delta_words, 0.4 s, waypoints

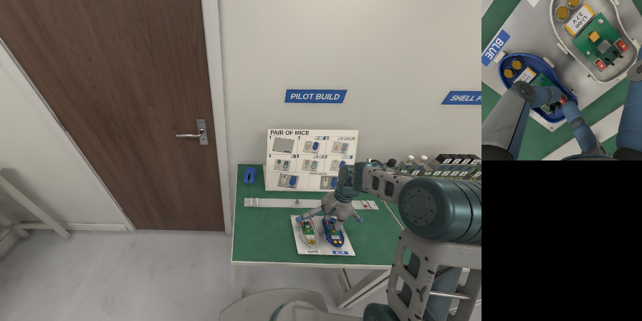R 353 665 406, 0 100 1, 1 -1 100, 10, tips 0 -14 158, 122 0 140, 0 14 157, -122 0 140. Base. Camera 704, 0 64 76, 100 0 0

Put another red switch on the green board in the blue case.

R down 3 cw 1 close 4t500502499i500500500m500498499r500500500 B500500500
